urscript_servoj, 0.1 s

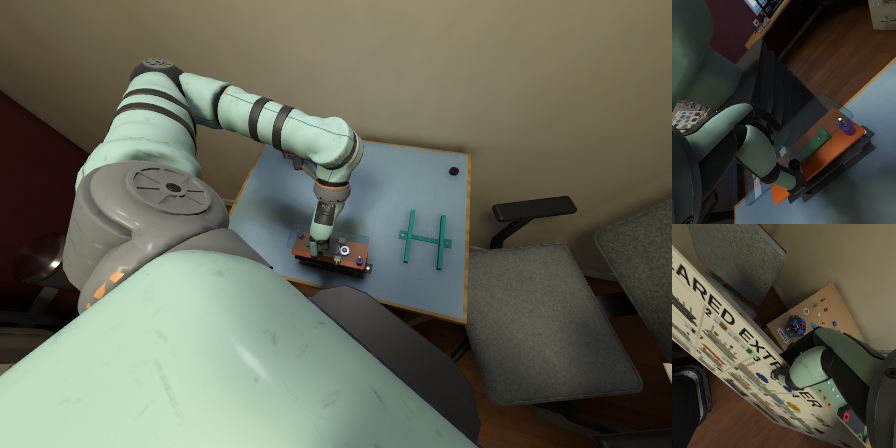R joints 110 132 -81 109 156 -138 108, 253 -518 422, -29 41 -87, 50 -71 -50, 0, tips 13 33 103, 18 42 105, 4 43 104. L joints 48 75 -63 135 133 -93 -63, 221 214 132, 0 0 -100, 91 42 0, 33, tips 13 -9 92, 13 -72 94, 5 -38 53. Torso joints 244. Base. Head 39 58. Camera 106 42 609, 30 33 -89, 63 -77 -8
servoj([1.9119, 2.3049, -1.4082, 1.8996, 2.7249, -2.4019, 1.8793]) # right
rq_move(255) # right
set_thumb([0.013, 0.033, 0.103]) # right
set_index([0.018, 0.042, 0.105]) # right
set_middle([0.004, 0.043, 0.104]) # right
servoj([0.8415, 1.3087, -1.0934, 2.3638, 2.3215, -1.6203, -1.1059]) # left
rq_move(151) # left
set_thumb([0.013, -0.009, 0.092]) # left
set_index([0.013, -0.072, 0.094]) # left
set_middle([0.005, -0.038, 0.053]) # left
set_torso([0.244])
set_base([0.000, 0.000, 0.0000])
set_head([0.6849, 1.0150])

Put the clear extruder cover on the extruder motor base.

servoj([1.9089, 2.3028, -1.4051, 1.8964, 2.7301, -2.4055, 1.8815]) # right
set_thumb([0.020, 0.068, 0.080]) # right
set_index([0.015, 0.021, 0.091]) # right
set_middle([0.005, 0.028, 0.094]) # right
servoj([0.8367, 1.3047, -1.1005, 2.3572, 2.3063, -1.6207, -1.0966]) # left
rq_move(198) # left
set_thumb([0.013, -0.014, 0.091]) # left
set_index([0.013, -0.065, 0.093]) # left
